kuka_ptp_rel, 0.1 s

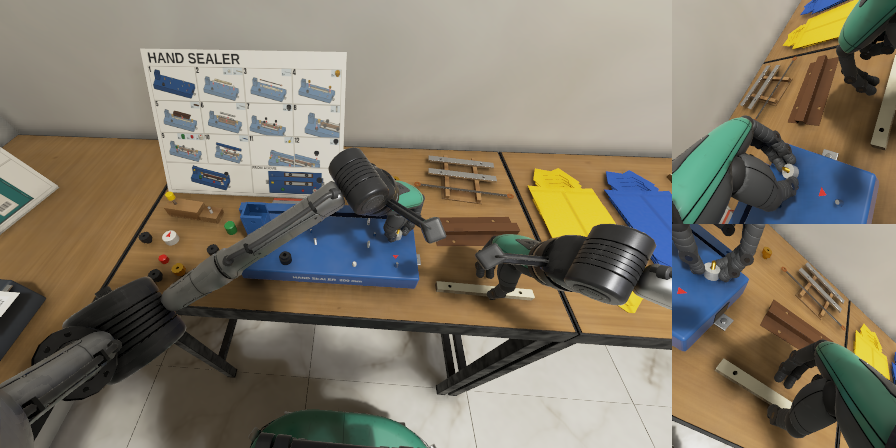R joints 25 76 -40 136 37 -68 62, 397 -240 36, -12 0 -99, 99 -3 -12, 27, tips 15 26 124, 24 68 125, 7 68 125, -10 40 66, -22 39 59. L joints 47 14 -54 104 27 -77 21, 479 -81 62, 1 -2 -100, -76 65 -2, 12, tips 15 -31 124, 24 -58 125, 6 -57 125, -10 -43 56, -22 -41 51. Torso joints 213. Base. Head 4 43. Camera 151 6 495, 61 6 -79, 8 -100 -1

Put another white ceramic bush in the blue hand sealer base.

R: GRIP(27.2)
L: PTP_REL {A1 0.53, A2 0.00, A3 0.44, A4 0.88, A5 0.51, A6 -1.25, A7 0.16}
L: GRIP(16.5)
L: SET_thumb({thumb_x 0.0, thumb_y 3.9, thumb_z 0.4})
L: SET_index({index_x 0.3, index_y -4.7, index_z 0.3})
L: SET_middle({middle_x 0.1, middle_y -4.6, middle_z 0.3})
